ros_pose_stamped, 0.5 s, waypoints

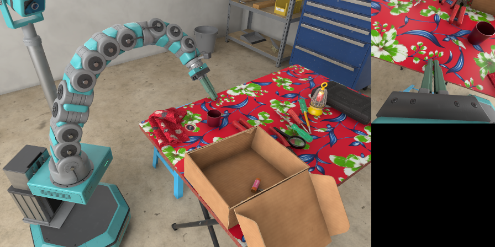R 617 286 755, 61 -36 -71, -52 -86 0, 3. Camera 701 -690 1372, -16 77 -62, 98 20 0
pose: {position: {x: 0.6167, y: 0.2856, z: 0.7545}, orientation: {x: 0.890, y: -0.247, z: 0.369, w: 0.102}}
gripper: {position: 0.0034}

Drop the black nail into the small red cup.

pose: {position: {x: 0.6166, y: 0.2859, z: 0.7628}, orientation: {x: 0.891, y: -0.246, z: 0.368, w: 0.103}}
gripper: {position: 0.0000}
